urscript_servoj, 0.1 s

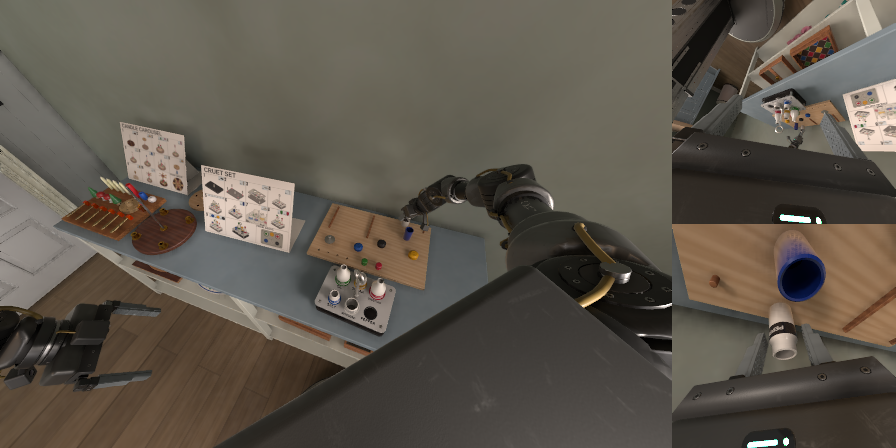R joints 61 53 -107 50 -23 4 107, 580 -618 69, 42 -7 -90, 17 99 0, 49. L joints 102 63 -119 126 -43 14 55, 389 249 319, -7 -57 -82, 99 -13 0, 110. Torso joints 892. Base. Camera 119 -35 814, 58 -29 -76, -45 -89 0
servoj([1.0623, 0.9243, -1.8678, 0.8667, -0.3939, 0.0728, 1.8591]) # right
rq_move(142) # right
servoj([1.7764, 1.1019, -2.0748, 2.2030, -0.7579, 0.2514, 0.9653]) # left
rq_move(0) # left
set_torso([0.892])
set_base([0.000, 0.000, 0.0000])

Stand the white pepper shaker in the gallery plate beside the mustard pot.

servoj([1.0653, 0.9262, -1.8687, 0.8698, -0.3983, 0.0687, 1.8575]) # right
rq_move(235) # right
set_base([0.000, 0.000, -0.0005])
